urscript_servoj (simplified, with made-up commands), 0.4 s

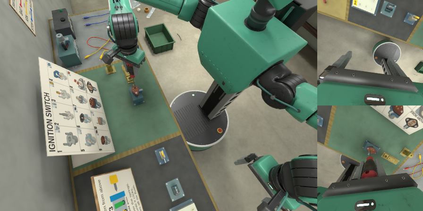R joints 107 38 -87 110 107 -98 42, 510 -133 234, 1 0 -100, 53 -85 1, 32. L joints 9 105 13 126 116 -99 39, 372 422 254, 0 0 -100, 0 -100 0, 110. Torso joints 579. Base. Camera 631 279 765, -24 -37 -90, -87 49 3
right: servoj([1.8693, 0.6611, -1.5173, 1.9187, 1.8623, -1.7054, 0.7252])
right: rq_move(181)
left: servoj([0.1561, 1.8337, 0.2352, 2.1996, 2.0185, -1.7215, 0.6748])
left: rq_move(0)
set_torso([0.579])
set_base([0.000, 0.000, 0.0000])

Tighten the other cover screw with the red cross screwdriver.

right: servoj([1.8087, 0.6820, -1.4309, 1.9283, 1.8363, -1.7630, -0.1423])
right: rq_move(238)
